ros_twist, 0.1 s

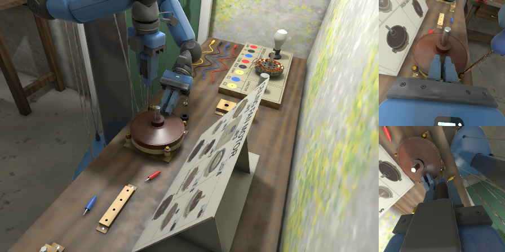R 325 45 995, 0 0 -100, -88 -47 0, 30. L 371 85 883, 62 -61 -49, -70 -71 0, 13. Base. Camera 997 -141 1395, -68 34 -65, 39 92 8

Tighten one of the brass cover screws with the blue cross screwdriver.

right_twist: {linear: {x: -0.008, y: 0.013, z: -0.002}, angular: {x: 0.00, y: -0.05, z: 2.19}}
right_gripper: {position: 0.000}
left_twist: {linear: {x: 0.000, y: 0.000, z: 0.000}, angular: {x: 0.00, y: 0.00, z: 0.00}}
left_gripper: {position: 0.013}
cmd_vel: {linear: {x: 0.000, y: 0.000}, angular: {z: 0.00}}
